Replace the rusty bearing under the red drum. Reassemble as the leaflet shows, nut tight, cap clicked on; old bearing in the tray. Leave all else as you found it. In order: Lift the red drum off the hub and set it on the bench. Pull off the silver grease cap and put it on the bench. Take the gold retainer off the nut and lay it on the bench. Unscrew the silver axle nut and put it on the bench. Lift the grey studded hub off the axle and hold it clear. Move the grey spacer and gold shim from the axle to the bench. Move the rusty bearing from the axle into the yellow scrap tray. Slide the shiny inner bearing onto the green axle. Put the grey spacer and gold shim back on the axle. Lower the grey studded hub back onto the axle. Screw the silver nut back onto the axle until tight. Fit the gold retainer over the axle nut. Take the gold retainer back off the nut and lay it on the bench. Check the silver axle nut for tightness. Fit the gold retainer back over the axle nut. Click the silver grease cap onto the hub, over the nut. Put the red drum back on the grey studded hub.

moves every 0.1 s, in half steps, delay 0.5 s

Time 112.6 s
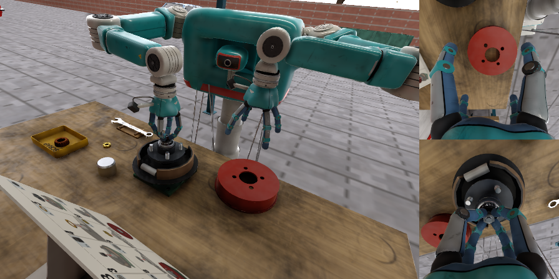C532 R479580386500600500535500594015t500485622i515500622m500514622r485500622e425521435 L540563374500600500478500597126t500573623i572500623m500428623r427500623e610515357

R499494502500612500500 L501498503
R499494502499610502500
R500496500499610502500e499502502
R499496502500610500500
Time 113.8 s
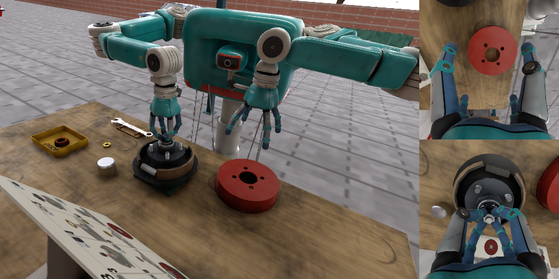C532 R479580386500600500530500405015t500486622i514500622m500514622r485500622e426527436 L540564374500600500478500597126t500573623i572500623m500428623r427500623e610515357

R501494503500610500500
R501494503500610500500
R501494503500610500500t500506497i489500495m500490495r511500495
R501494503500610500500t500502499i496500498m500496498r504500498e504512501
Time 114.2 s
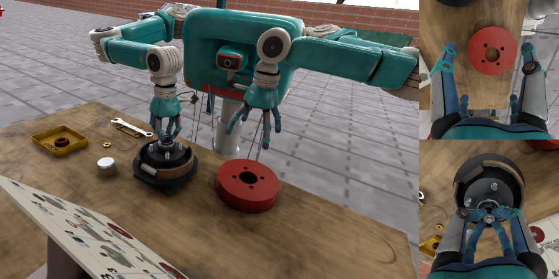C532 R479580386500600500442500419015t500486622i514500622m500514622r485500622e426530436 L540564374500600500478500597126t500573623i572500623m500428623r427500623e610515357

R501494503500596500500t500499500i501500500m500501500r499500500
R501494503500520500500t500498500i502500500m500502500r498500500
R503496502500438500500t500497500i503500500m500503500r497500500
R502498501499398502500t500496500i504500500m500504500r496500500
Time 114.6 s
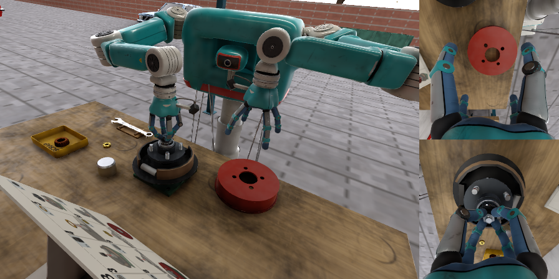C532 R479580386500600500401500487015t500486622i514500622m500514622r485500622e427534436 L540564374500600500478500597126t500573623i572500623m500428623r427500623e610515357

R502498501500390500500t500494500i506500500m500507500r494500500
R501498503500388500500i506500500m500507500
R499496502500390500500t500497501m500505501e495478497
R499498502500390500500t500498501r498500501
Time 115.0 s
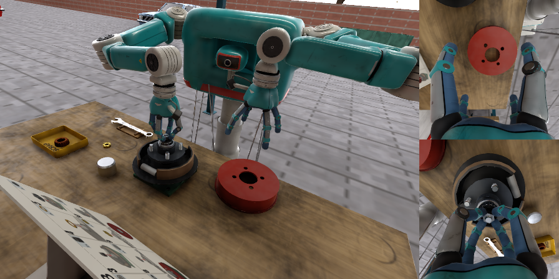C532 R479580386500600500400500504020t500483622i517500623m500516622r483500622e427534436 L540564374500600500478500597126t500573623i572500623m500428623r427500623e610515357

R502498501500390500500
R501498503500390500500
R501496503500390500500
R502496501500390500500
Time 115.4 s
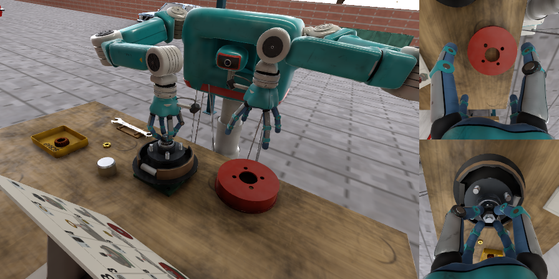C532 R479580386500600500423500437032t500477622i522500623m500522622r478500622e426530436 L540564374500600500478500597126t500573623i572500623m500428623r427500623e610515357

R502496501500388500500
R499498502500390500500
R499498502500390500500
R502498501502390501500e499484497
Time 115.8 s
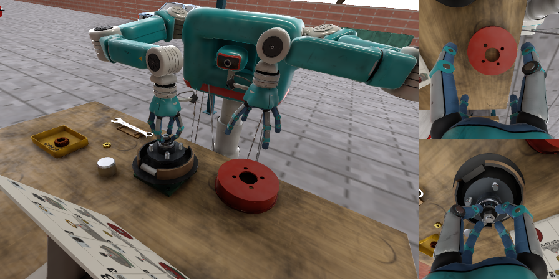C532 R479580386500600500493500400035t500476623i524500623m500524623r476500623e426528436 L540564374500600500478500597126t500573623i572500623m500428623r427500623e610515357

R502496501502390501500
R502496501500390500500
R501498503500388500500
R501496503500388500500
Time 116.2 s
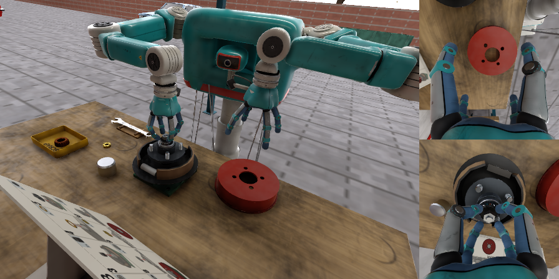C532 R479580386500600499576499434035t500476623i524500623m500524623r476500623e425526436 L540564374500600500478500597126t500573623i572500623m500428623r427500623e610515357

R502496501500390500500
R502498501500390500500
R499498502500390500500e497486501
R499496502500390500500
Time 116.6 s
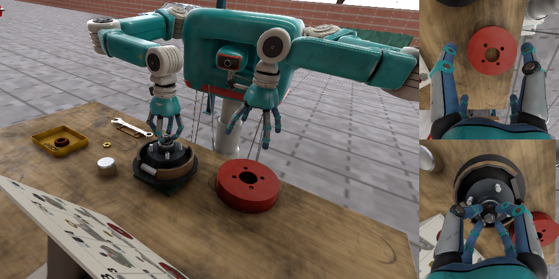C532 R479580386500600500599500511035t500476623i524500623m500524623r476500623e425523435 L540564374500600500478500597126t500573623i572500623m500428623r427500623e610515357

R502496501500390500500
R502498501500390500500
R500498500500390500500t500504500i497500501m500496500r505500500
R499496502500388500500t500512500i489500501m500488500r512500500
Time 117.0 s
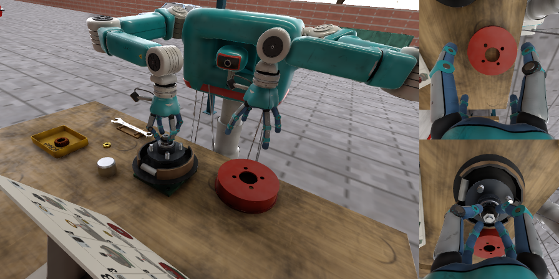C532 R479580386500600500567500574035t500476623i524500623m500524623r476500623e425521435 L540564374500600500478500597126t500573623i572500623m500428623r427500623e610515357

R501496503500396500500i489500500r509500500
R501498503500436500500t500504498i494500497m500493497r507500497
R501498503500476500500t500507496i489500494m500489494r512500494
Rt500512494i486500492m500484491r517500491
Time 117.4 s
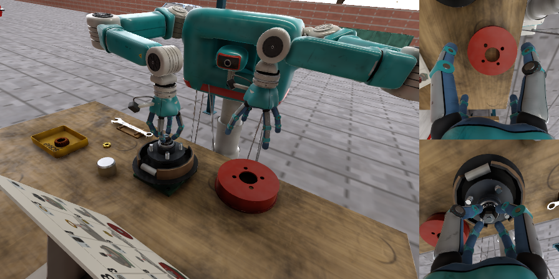C532 R479580386500600500492500600034t500476623i524500623m500524623r476500623e425520434 L540564374500600500478500597126t500573623i572500623m500428623r427500623e610515357

hold
Rt500511494i488500494
Ri489500494
hold
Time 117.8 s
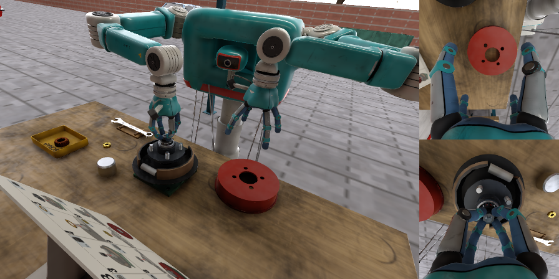C532 R479580386500600500437500578018t500484623i515500622m500516623r484500623e425519435 L540564374500600500478500597126t500573623i572500623m500428623r427500623e610515357

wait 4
R502494504500546500500
R502494504500592500500e500498500
R502496501500608500500
R502494501500610500500
R502494501500610500500
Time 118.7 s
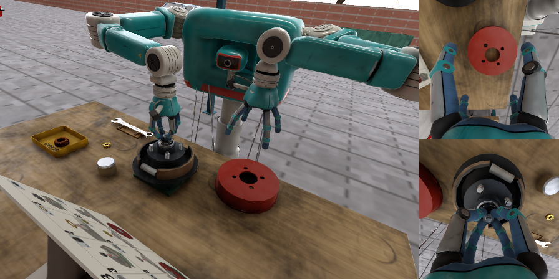C532 R479580386500600500437500578016t500485623i513500621m500515622r485500623e425519435 L540564374500600500478500597126t500573623i572500623m500428623r427500623e610515357

R502496501500610500500
R502494501499610502500
R502494501499612502500e500502500
R500494500500612500500i488499494m500486493r515499492
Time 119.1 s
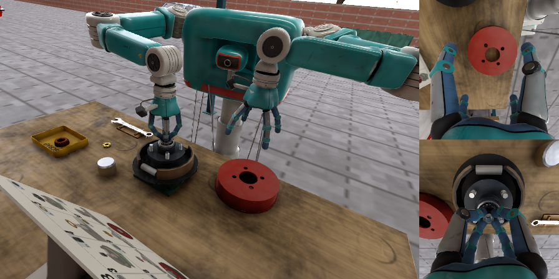C532 R479580386500600500506500600016t500485623i513500621m500514622r486500623e425520435 L540564374500600500478500597126t500573623i572500623m500428623r427500623e610515357

R499494502500610500500i488499494r515499492
R499494502499610502500i488499494r515499492
R499494502499610502500i488499494r515499492
R499494502500612500500i488499494r515498492e499504502
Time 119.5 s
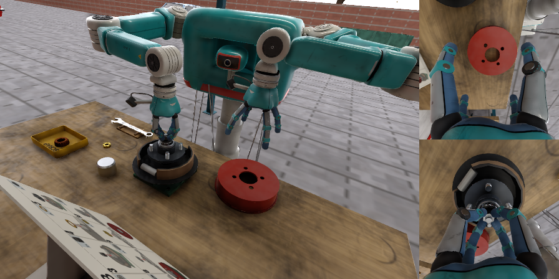C532 R479580386500600500570500572016t500485622i514500621m500514622r486500623e425522435 L540564374500600500478500597126t500573623i572500623m500428623r427500623e610515357

R499494502500612500500i488498494r515498492
R499494502500610500500i488498494r515498492
R499494502499610502500i488498494r515498492
R499494502499610502500i488498494r515498492
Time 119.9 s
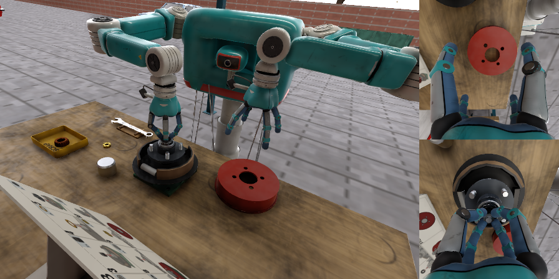C532 R479580386500600500599500487016t500485622i514500622m500515622r486500623e425524435 L540564374500600500478500597126t500573623i572500623m500428623r427500623e610515357

R501494503500610500500i488498494r515498492
R501494503500612500500i488498494r515498492e503508499
R501494503500612500500i488498494r515498492
R501494503500610500500i488498494r515498492
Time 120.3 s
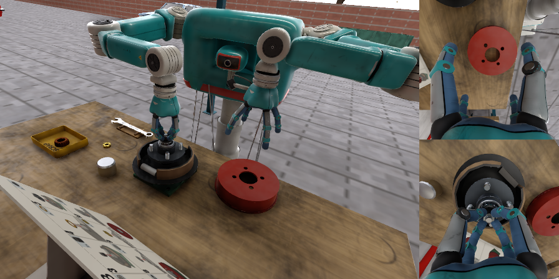C532 R479580386501600500566499425016t500485622i514500622m500515622r486500623e425526435 L540564374500600500478500597126t500573623i572500623m500428623r427500623e610515357

R501494503500610500500i488498494r515498492
R501494503500610500500i488498494m501486493r515498492e502508501
R501494503500610500500i488498494m501486493r515498492
R501494503500610500500i488498494m501486493r515498492
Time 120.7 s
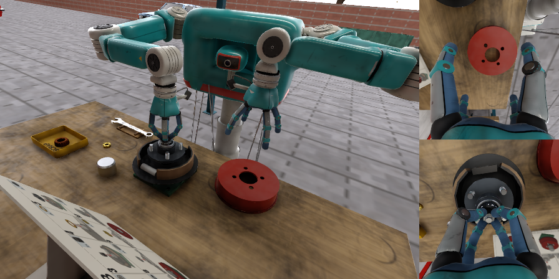C532 R479580386500600500490500401016t500485622i514500622m500514622r486500623e426528436 L540564374500600500478500597126t500573623i572500623m500428623r427500623e610515357

R501494503500612500500t500508496i491498495m501489495r511498494
R501494503500612500500t500503499i497499499m500496499r504499499
R502494504500596500500t500499500i501500500m500501500r499500500
R502494504499518502500t500498500i502500500m500502500r498500500
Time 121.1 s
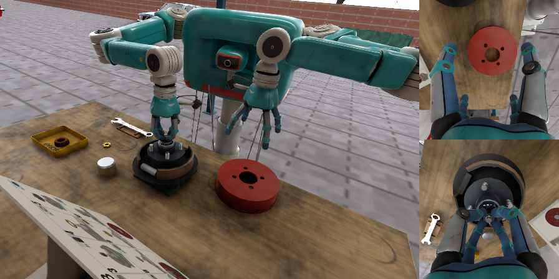C532 R479580386500600500420500439016t500485622i514500622m500514622r486500623e426531436 L540564374500600500478500597126t500573623i572500623m500428623r427500623e610515357

R501496503500436500500t500497499i503500499m500503499r497500499e495480497
R501496503500396500500t500496500i503500500m500504500r496500500
R500498500500390500500t500494500i507500501m500507500r493500500
R502498501500388500500r494500500
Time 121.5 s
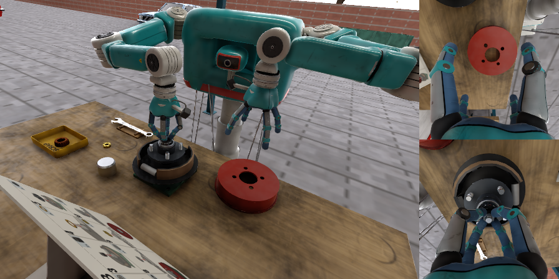C532 R479580386501600500401501517017t500485623i515500622m500515623r485500623e427535437 L540564374500600500478500597126t500573623i572500623m500428623r427500623e610515357

R501498503500388500500t500496500r495500500
R501496503500388500500
R500498500500390500500
R500498500500390500500i501500500
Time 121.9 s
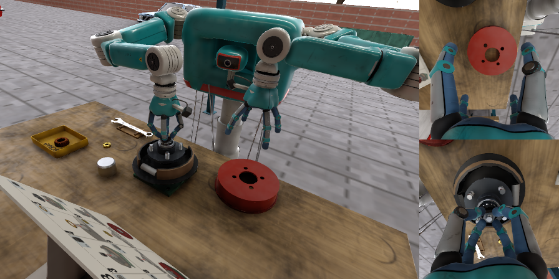C532 R479580386500600500407500463027t500480623i519500622m500520623r481500623e426531436 L540564374500600500478500597126t500573623i572500623m500428623r427500623e610515357

R501498503500388500500
R501496503500388500500
R502496501500390500500e501482496
R500496500500390500500
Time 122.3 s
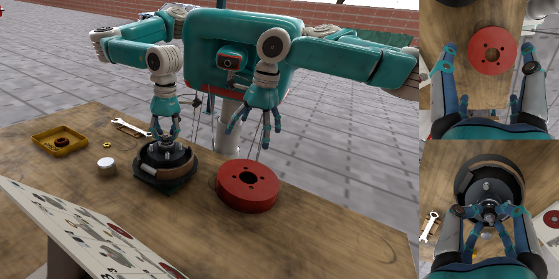C532 R479580386500600500464500407035t500476623i523500623m500524623r476500623e426529436 L540564374500600500478500597126t500573623i572500623m500428623r427500623e610515357

R499498502500388500500
R501498503500388500500
R502498501500388500500t500503500i496500500m500496500r504500500
R502496501500388500500t500511500i488500500m500488500r511500500
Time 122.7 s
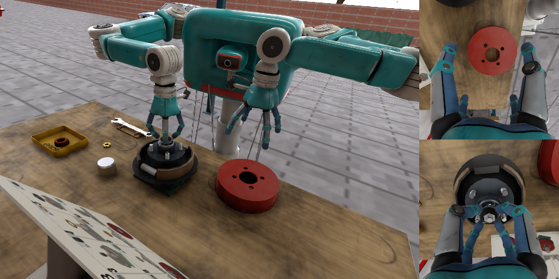C532 R479580386500600500535500406035t500476623i524500623m500524623r476500623e425526435 L540564374500600500478500597126t500573623i572500623m500428623r427500623e610515357

R502496501500396500500t500511500i489500500r511500500
R501498503500436500500t500502499i495500498m500495498r504500498
R501498503500478500500t500505497i491500495m500490495r509500495
R501498503500496500500t500509495i486500492m500485492r514500492
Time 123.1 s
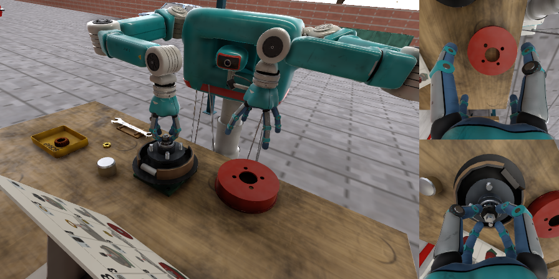C532 R479580386500600500596500473034t500476623i523500623m500523623r476500623e425524435 L540564374500600500478500597126t500573623i572500623m500428623r427500623e610515357

Rt500510495i485500492m500485492r515500492
Rt500509496i486500493r515500493
hold
R500496500500506500500t500511494i483500490m500482489r518500490
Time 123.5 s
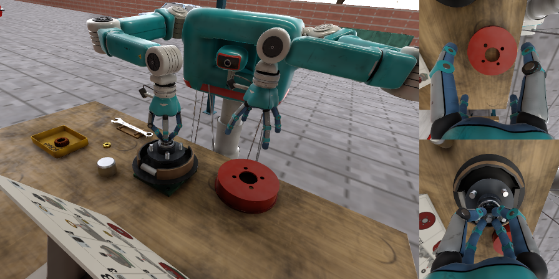C532 R479580386500600500598500522018t500484622i515500622m500515622r484500622e425523435 L540564374500600500478500597126t500573623i572500623m500428623r427500623e610515357

R500496500500538500500t500519488i473500481m500472480r528500480
R502496501499572502500i472500480m500471479r529500480e500498500
R501496503499590502500r529500480
R499500502500592500500t500517488i472500479m500472479r527500479
R499502502500592500500t500517488i472500478m500472478r529500478
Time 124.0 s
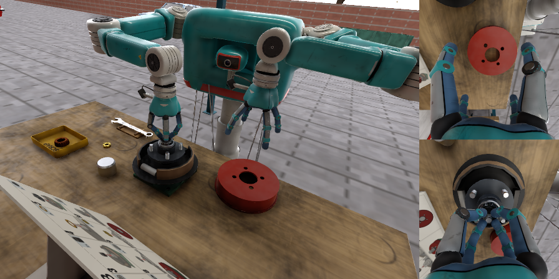C532 R479580386500600500598500522015t500486622i513500622m500514622r485500622e425523435 L540564374500600500478500597126t500573623i572500623m500428623r427500623e610515357

R498502503500592500500t500518488i471500477m500471477r529500477
R498502503500594500500t500518487i470500476m500470476r530500476
R498502503502594501500t500519487i469500475m500470475r531500475
R498502503502592501500e503508499
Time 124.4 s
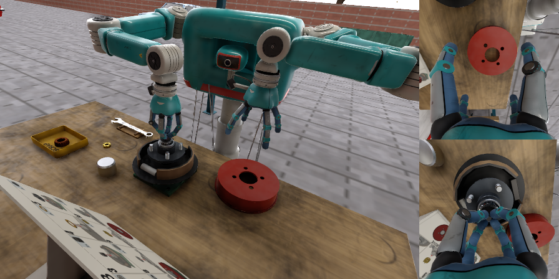C532 R479579386500600499595500469009t500489620i512500621m500512621r488500621e425523435 L540564374500600500478500597126t500573623i572500623m500428623r427500623e610515357

R499502504500586500500
R499502504500556500500
hold
hold
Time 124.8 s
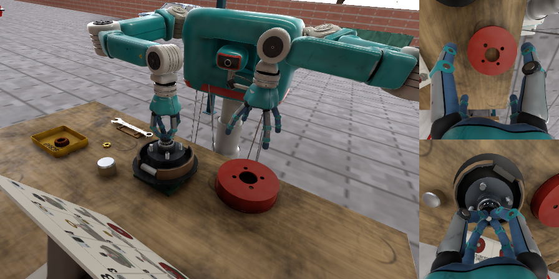C532 R479579386500600500547500412009t500489620i512500621m500512621r488500621e426526435 L540564374500600500478500597126t500573623i572500623m500428623r427500623e610515357

hold
R499502504500502500500
R499502504500508500500
R499502504500530500500
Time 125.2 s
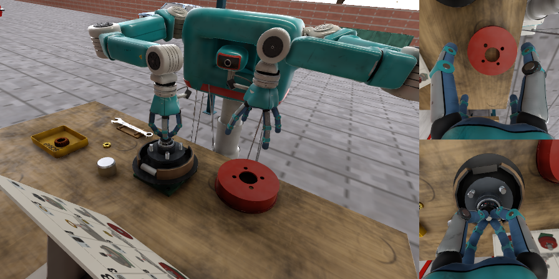C532 R479579386500600500508500400009t500489620i512500621m500512621r488500621e426527435 L540564374500600500478500597126t500573623i572500623m500428623r427500623e610515357

R499504504500554500500
R499504504500566500500
R501504503502568501500e503508499
R501504503502566501500
R501504503500566500500
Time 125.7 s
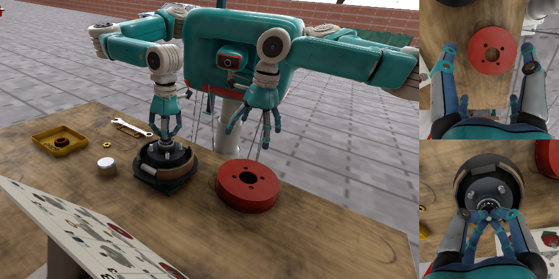C532 R479579386500600499502499400009t500489620i512500621m500512621r488500621e426527436 L540564374500600500478500597126t500573623i572500623m500428623r427500623e610515357

R501504503500568500500
R502504504500568500500
R502504504500568500500
R502504504501568498500e502508501
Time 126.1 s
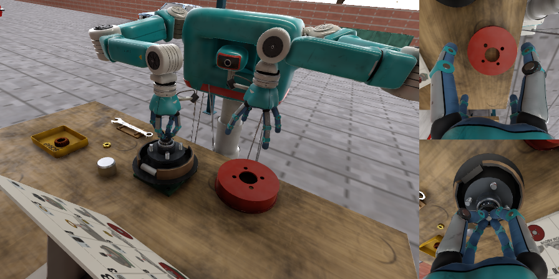C532 R479579386500600500457500410010t500489620i511500621m500512621r489500621e426528435 L540564374500600500478500597126t500573623i572500623m500428623r427500623e610515357

R502504504501568498500
R502504504500564500500t500519486i471500475r529500475
R502504504502542501500t500512491i479500484m500478484r521500484
Rt500497499i497500496m500498497r503500496
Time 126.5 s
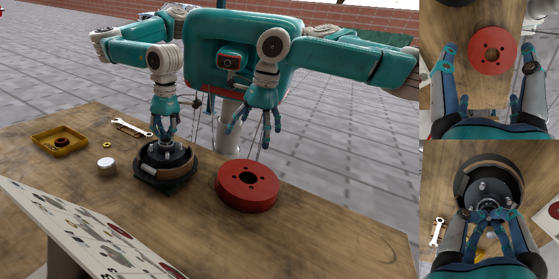C532 R479579386500600499416499446010t500489620i511500621m500512621r489500621e426531436 L540564374500600500478500597126t500573623i572500623m500428623r427500623e610515357

Rt500486503i512500502m500513502r488500502
Rt500484504i515500503m500516503r486500502
Ri517500503m500516503r484500503
Rt500495501i509500501m500508501r492500501
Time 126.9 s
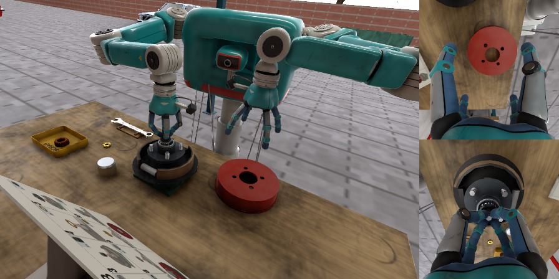C532 R479579386500600499402500482009t500489620i512500621m500511621r488500621e427532436 L540564374500600500478500597126t500573623i572500623m500428623r427500623e610515357

Rt500499500i502500500m500502500r498500500
hold
R502496501
R502494501
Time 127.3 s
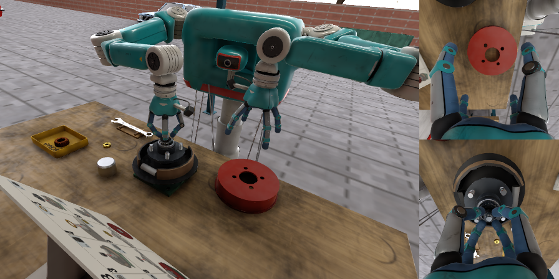C532 R479580386500600500401500485037t500474623i524500623m500524623r476500623e427532436 L540564374500600500478500597126t500573623i572500623m500428623r427500623e610515357

hold
hold
hold
hold
hold
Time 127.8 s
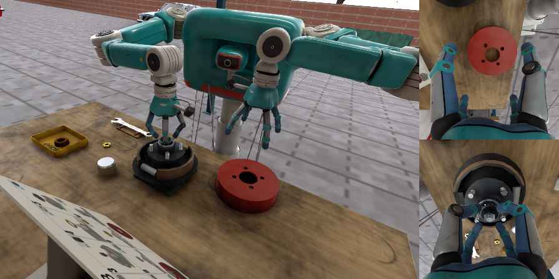C532 R479579386500600500401500485040t500474623i527500623m500527623r473500623e427532436 L540564374500600500478500597126t500573623i572500623m500428623r427500623e610515357

R499498502
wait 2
R502498501
hold
R502496501
R499486502498494499500
R494476505498488499500
R478478514500478500500
R458486525500468500500
R441500532500464500500
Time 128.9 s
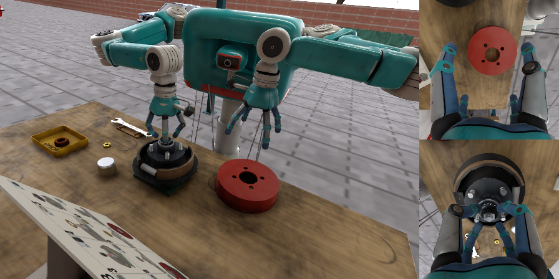C532 R479580386500600500401500485040t500474623i527500623m500527623r473500623e427532436 L540564374500600500478500597126t500573623i572500623m500428623r427500623e610515357

R432512538500462500500
R431516540500462500500
R429516539500462500500
R429516539502462501500
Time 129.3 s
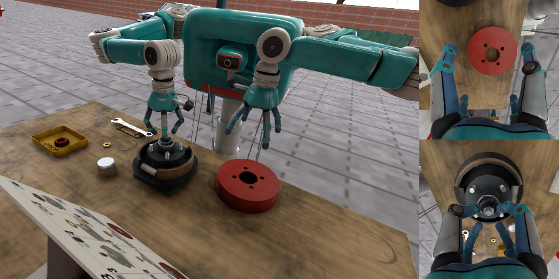C532 R476576388500600500404500473040t500474623i527500623m500527623r473500623e422530439 L540564374500600500478500597126t500573623i572500623m500428623r427500623e610515357

R429516539502462501500
R429516539500464500500
R429516539500464500500
R429516539500462500500
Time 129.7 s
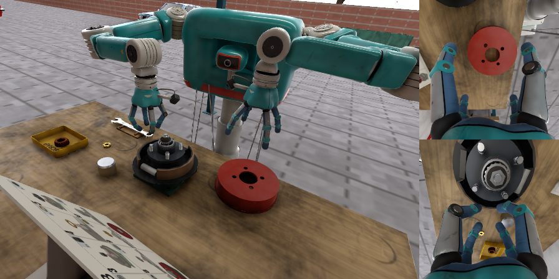C532 R461579396500600499415500447040t500474623i527500623m500527623r473500623e411530451 L540564374500600500478500597126t500573623i572500623m500428623r427500623e610515357

R431516540500462500500e472484561
R429516539500462500500e476480559
R429520539500462500500
R431534540500464500500
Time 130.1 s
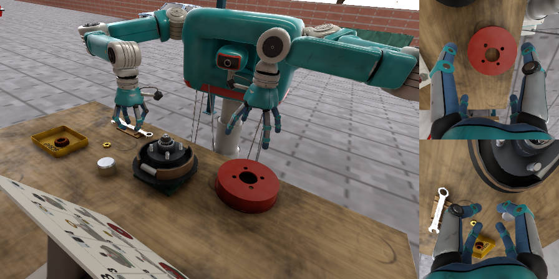C532 R446583404500600500433500426040t500474623i527500623m500527623r473500623e403529465 L540564374500600500478500597126t500573623i572500623m500428623r427500623e610515357

R435550538500466500500
R450572526500474500500
R469586517500482500500
R488574511
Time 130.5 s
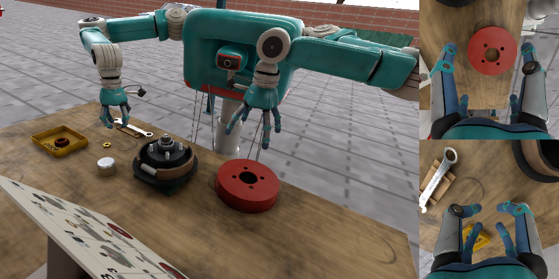C532 R428588413500600500460500408040t500474623i527500623m500527623r473500623e397526478 L540563374500600500478500597126t500573623i572500623m500428623r427500623e610515357

R497548505
R502522501499500502500
hold
hold
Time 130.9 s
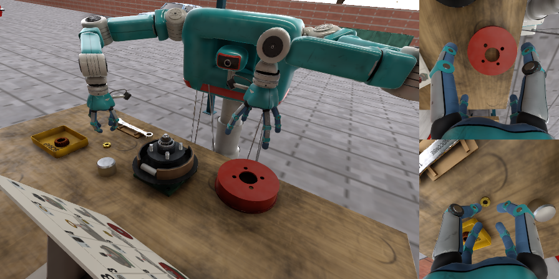C532 R418600418501600500477500403040t500474623i526500623m500527623r473500623e397530486 L540564374500600500478500597126t500573623i572500623m500428623r427500623e610515357

hold
hold
R500508500
R500520500
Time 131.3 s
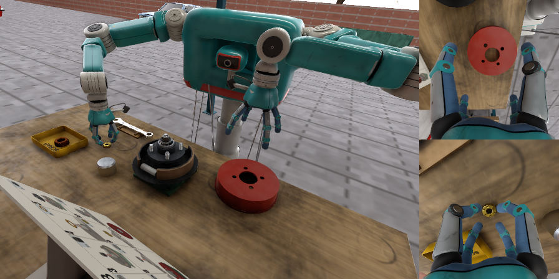C532 R417610419500600500480500402040t500474623i526500623m500527623r473500623e398534486 L540564374500600500478500597126t500573623i572500623m500428623r427500623e610515357

R500524500
R500520500t500504500i496500500m500496500r504500500
R502512501t500511500i489500500m500489500r512500500
Rt500503499i495500499m500496499r504500499
Rt500502500i498500500m500498500r502500500
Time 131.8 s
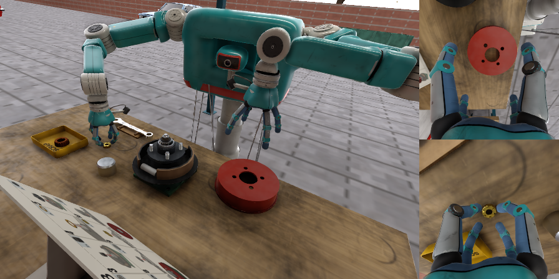C532 R417613419500600500480500402040t500474623i526500623m500527623r473500623e398535485 L540564374500600500478500597126t500573623i572500623m500428623r427500623e610515357

Rt500501500i499500500m500499500r501500500
Rt500507498i492500497m500492497r508500497
Rt500510496i486500494m500486494r514500494
R500496500500498500500t500511494i484500492m500484492r516500492
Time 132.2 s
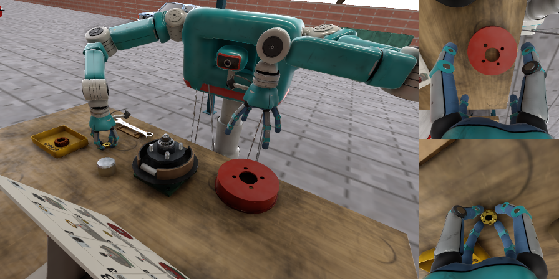C532 R417616419500600500480500402027t500480623i520500623m500520623r480500623e399537485 L540564374500600500478500597126t500573623i572500623m500428623r427500623e610515357

R500482500500496500500t500510495i485500493m500485493r515500493
R502460501500490500500
R503430499500482500500
R511408495500476500500
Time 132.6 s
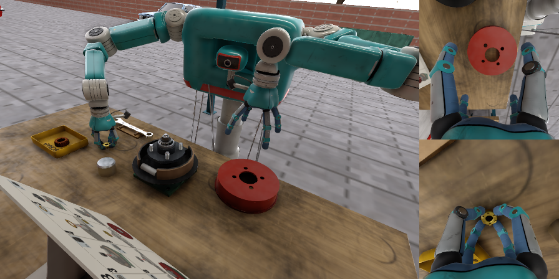C532 R417616419500600500480500402023t500482623i518500622m500519622r482500622e399537485 L540564374500600500478500597126t500573623i572500623m500428623r427500623e610515357

R526402487500472500500
R545408478500468500500e499460470
R564426467500468500500
R579444460501470498500
